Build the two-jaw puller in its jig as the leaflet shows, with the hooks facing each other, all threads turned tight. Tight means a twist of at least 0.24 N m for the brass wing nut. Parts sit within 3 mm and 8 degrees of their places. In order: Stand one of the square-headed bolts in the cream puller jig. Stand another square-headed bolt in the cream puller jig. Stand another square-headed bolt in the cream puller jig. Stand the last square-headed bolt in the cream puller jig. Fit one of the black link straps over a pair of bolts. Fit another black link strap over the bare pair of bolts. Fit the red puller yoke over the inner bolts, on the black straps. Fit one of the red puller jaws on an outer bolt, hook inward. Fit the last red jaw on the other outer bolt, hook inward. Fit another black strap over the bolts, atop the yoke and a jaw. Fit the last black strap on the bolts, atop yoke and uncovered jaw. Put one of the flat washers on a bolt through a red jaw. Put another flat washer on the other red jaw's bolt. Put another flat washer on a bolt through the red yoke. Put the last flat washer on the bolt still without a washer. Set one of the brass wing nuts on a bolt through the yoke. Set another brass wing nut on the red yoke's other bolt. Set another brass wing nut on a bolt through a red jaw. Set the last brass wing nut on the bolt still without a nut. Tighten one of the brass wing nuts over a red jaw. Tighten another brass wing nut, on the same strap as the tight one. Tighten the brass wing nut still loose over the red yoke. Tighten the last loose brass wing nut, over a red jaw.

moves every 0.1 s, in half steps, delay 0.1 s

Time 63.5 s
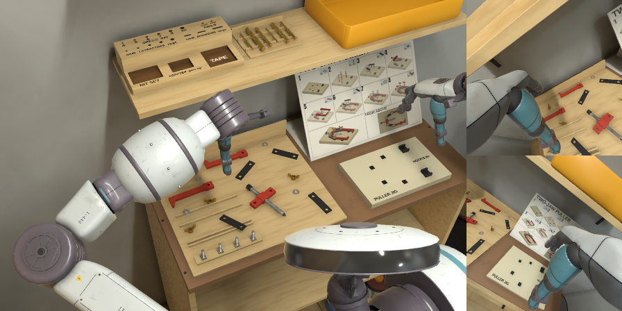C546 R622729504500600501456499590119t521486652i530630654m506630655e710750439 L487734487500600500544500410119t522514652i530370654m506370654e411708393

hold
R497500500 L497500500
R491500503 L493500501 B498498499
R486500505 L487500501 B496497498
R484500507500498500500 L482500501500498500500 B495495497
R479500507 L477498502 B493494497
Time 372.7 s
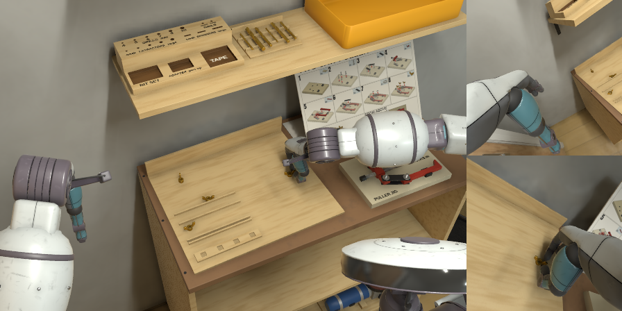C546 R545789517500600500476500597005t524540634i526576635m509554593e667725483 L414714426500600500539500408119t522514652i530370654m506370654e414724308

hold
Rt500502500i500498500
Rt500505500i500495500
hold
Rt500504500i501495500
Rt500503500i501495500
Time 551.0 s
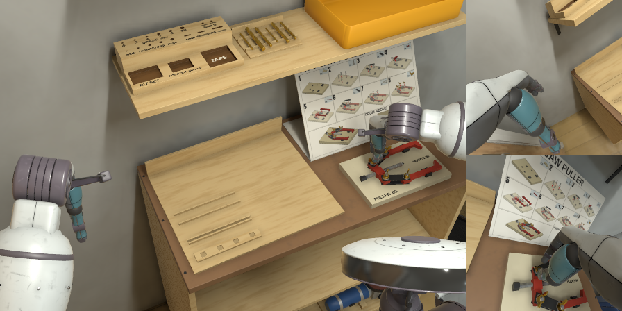C546 R602771519502600500489500599006t522539653i524578655m509554592e713722454 L414714426500600500539500408119t522514652i530370654m506370654e414723308

R501500501500414506500
R501502501499418504500e536516462
R501502501499422504500
R501500501499424504500
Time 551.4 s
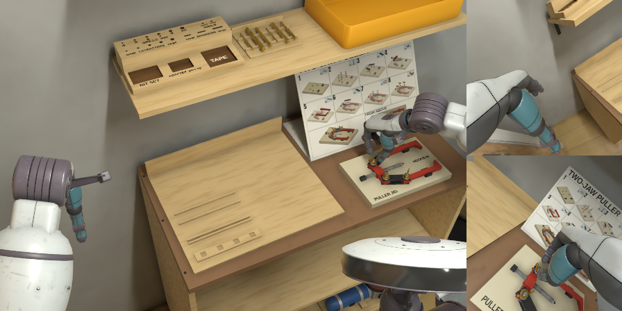C546 R602771519502600501433501574007t521539653i524578655m509554592e720725446 L414714426500600500539500408119t522514652i530370654m506370654e414723307

R501502501499424504500
R500500500497426503500
R500502500497426503500e480496522 Le500502500
R500500500497422503500
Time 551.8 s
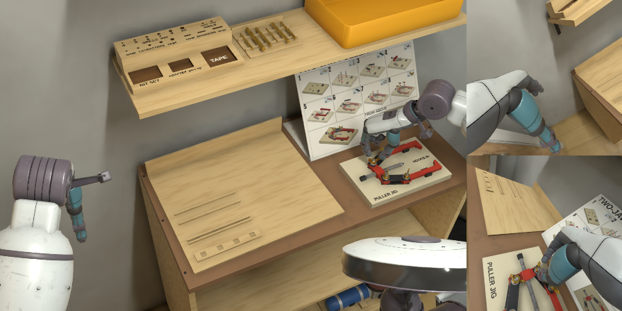C546 R602771519501600501404500527007t521539653i524578655m509554592e719726449 L414714426500600500539500408119t522514652i530370654m506370654e414723307

R499500501497416500500
R499502501497412500500
R499502501497404500500e431494564
R500502500496396499500
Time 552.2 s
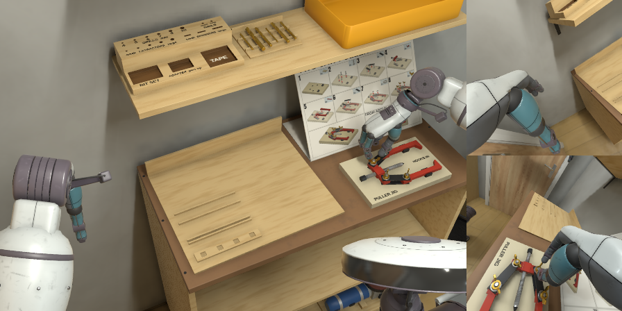C546 R602771519499600502407500463007t521539653i524578655m509554592e708726459 L414714426500600500539500408119t522514652i530370654m506370654e414723307

R497500500496390499500e406490572 Le501498499
R496502499497392497500
R496510499497426497500
R499522499
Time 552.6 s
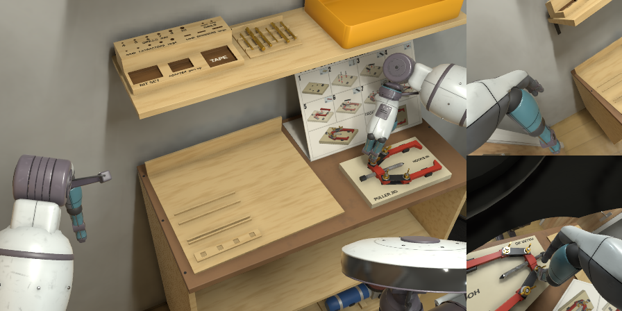C546 R602773519498600501456500410007t521539653i524578655m509554592e692726471 L413714426500600500539500408119t522514652i530370654m506370654e414723307

R504524499499494496500
R503514500500502497500e500498500
R499506499499536499500e526496483
R497500500499578499500
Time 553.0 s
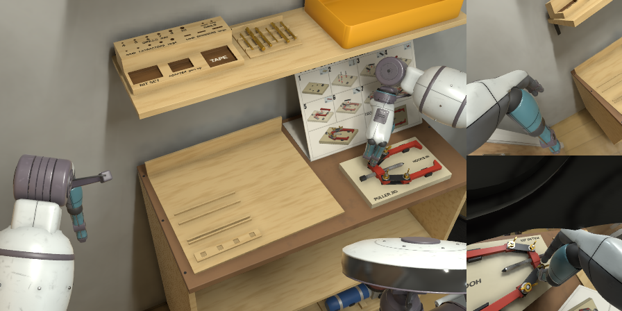C546 R602776519501600500441500420007t521539653i524578655m509554592e693726470 L413714426500600500539500408119t522514652i530370654m506370654e414723307

R503496500500600500500e586504439
R506502497501606501500
R503498500501602501500e583502431
R500498500503596503500i500499499
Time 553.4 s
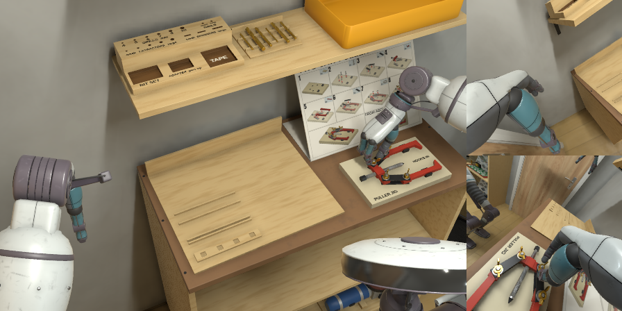C546 R602776519502600499402502482007t520539653i524578655m509554592e709727458 L414713426500600500539500408119t522514652i530370654m506370654e414723307

R500498500503590503500
R501498499503584503500t501501500
R501498499503578503500t502501500i500499500e535498458
R499498499503576503500
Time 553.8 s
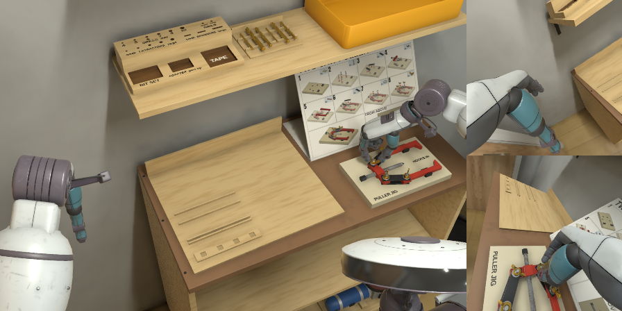C546 R602776519501600499406501535007t521539653i524578655m509554592e719727448 L414714426500600500539500408119t522514652i530370654m506370654e414723307

R499498499503574503500
R499500499503574500500i499498500
R500498500501576499500
R499498499503578500500
